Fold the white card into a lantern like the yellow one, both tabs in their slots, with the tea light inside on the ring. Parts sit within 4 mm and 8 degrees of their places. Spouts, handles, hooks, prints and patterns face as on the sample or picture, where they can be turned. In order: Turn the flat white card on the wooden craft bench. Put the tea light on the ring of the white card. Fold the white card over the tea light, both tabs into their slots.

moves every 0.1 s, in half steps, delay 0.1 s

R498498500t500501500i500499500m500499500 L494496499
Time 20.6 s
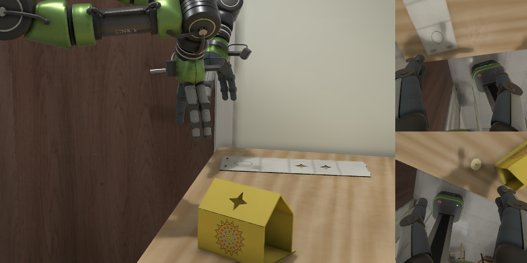C513 R501570578503600501532500405126t500425646i512574647m488574647e418513550 L517570653506600500459502409126t500575645i512426647m488426647e438490661

R496498499499494496500t500509500i500491500m500491500 L499490494500500498500
R496498501494484487500t500512500i500488500m500488500 L504480484499500496500
R490498502488468474500t500511500i500489500m500489500 L516464472496498489500
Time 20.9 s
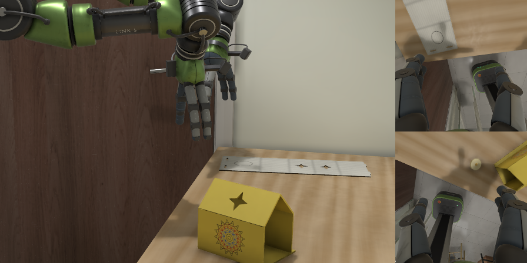C513 R501570578504600501533499406121t500430646i512568647m488568647e418514550 L517570653506600500459502409126t500575645i512426647m488426647e437491661

R486498502481452463500t500510499i500490499m500490499 L527448458493496483500
R480498497474440456500t500511500i500489500m500489500 L535434447490496474500
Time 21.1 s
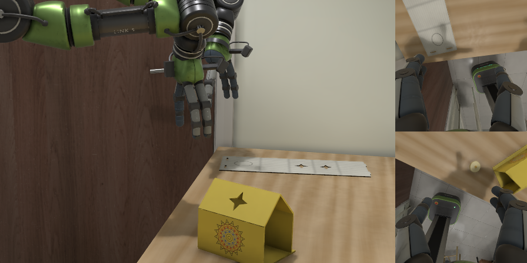C513 R501570579515599497544491411104t500439646i512560647m488560647e414516551 L520566650510599498460502408126t500575645i512426647m488426647e436493660

R477496492469432453500t500511500i500489500m500489500 L538422439486496470500
R474494486465426454500t500512500i500488500m500488500 L536418439487498468500
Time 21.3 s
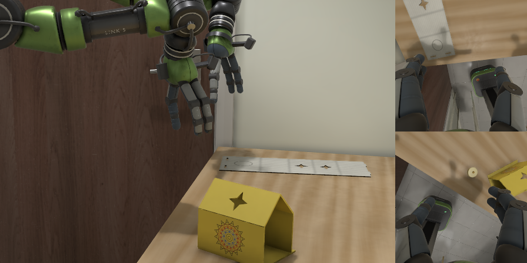C513 R499570578529596493558477422090t500446646i512553647m488553647e408520552 L524560645518598495461502408126t500575645i512426647m488426647e434496658

R470492483462424456500t500511500i500489500m500489500 L532418440488500470500
R467488481459422461500t500511500i500490500m500490500 L524430449492502474500
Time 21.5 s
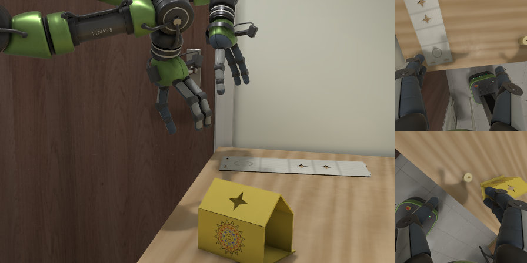C513 R498570577539592492566466434079t500451646i512547647m488547647e402524552 L526555641525597492462503408126t500575645i512426647m488426647e432499657

R461486478457422465500t500508500 L516446462493502481500
R457482477454422469500t500502500i500497500m500497500 L510464475
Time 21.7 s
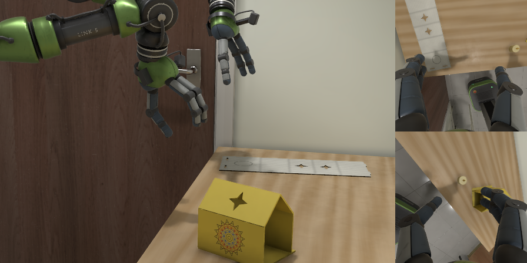C513 R495568575554584492575448459065t500459646i512541647m488541647e395527552 L529548637532594490461503408126t500575645i512426647m488426647e431501656

R453480475454420473500t500508499i500494499m500494499
R449476476453420479500t500501500i500499500m500499500 L499490494
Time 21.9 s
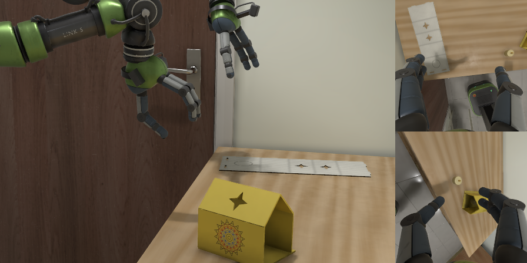C513 R492567573562578495577438484062t500460646i512539647m488539647e389530551 L530547635534593489461503408126t500575645i512426647m488426647e431501655

R447474474450420484500
R441472473449420488500t500497500 L498496500500500498500
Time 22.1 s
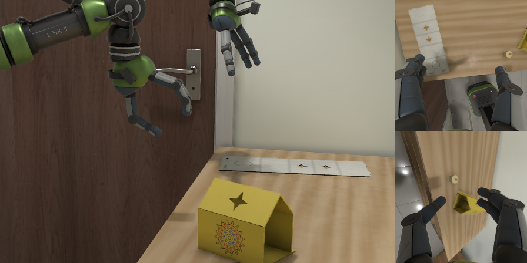C513 R489565572566575498575434503059t500462645i512538647m488538647e383532550 L530546635534593489461503408126t500575645i512426647m488426647e431501655

R438468470448418494500
R434466470448418498500
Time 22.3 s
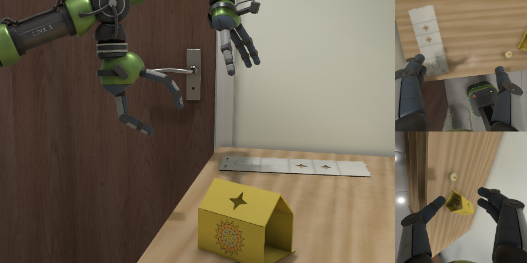C513 R483562569569572504567434535062t500460646i512539647m488539647e377533548 L530546635535593489461503408126t500575645i512426647m488426647e431501655

R430464467447420504500
R427462464446422508500
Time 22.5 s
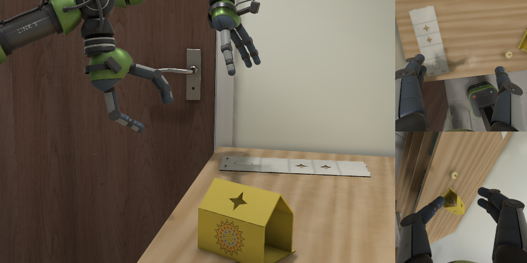C513 R478559566567573509556441559062t500460645i512539647m488539647e372534547 L530546635535593489461504408126t500575645i512426647m488426647e431501655

R423458462446422512500 L496500499
R419452459445422516500
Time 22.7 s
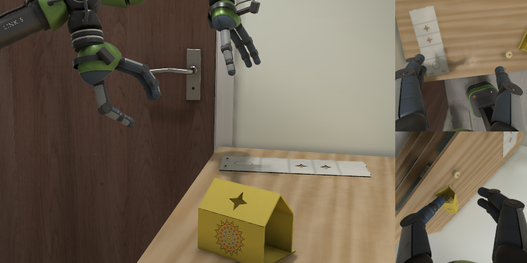C513 R474557564564576511546450573062t500460645i512539647m488539647e367535546 L530546635535593489461504408126t500575645i512426647m488426647e431501655

R416446455443424517500
R414440452444426520500
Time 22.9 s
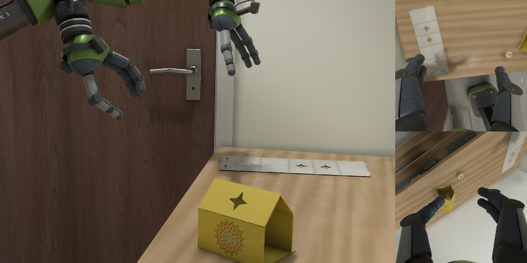C513 R467553561558580513530464588062t500460645i512539647m488539647e363535544 L530546635535593489461504408126t500575645i512426647m488426647e431501655

R415438450446430522500
R424442454454440521500
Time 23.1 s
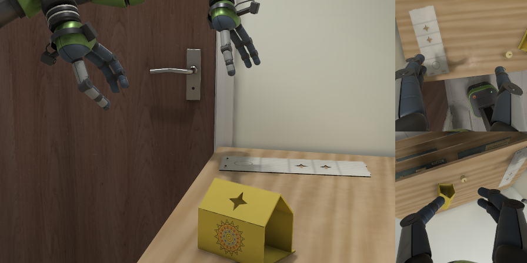C513 R459547556550586511507483598062t500460645i512539647m488539647e359536543 L530546635535593489461504408126t500575645i512426647m488426647e431501655

R439450462463454519500
R459466475476470512500
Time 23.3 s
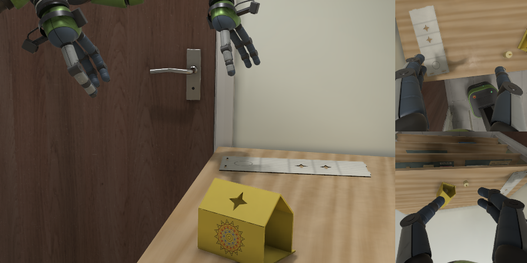C513 R453543552543590508493495600062t500460645i512539647m488539647e357536542 L530546635535593489461504408126t500575645i512426647m488426647e431501655

hold
hold
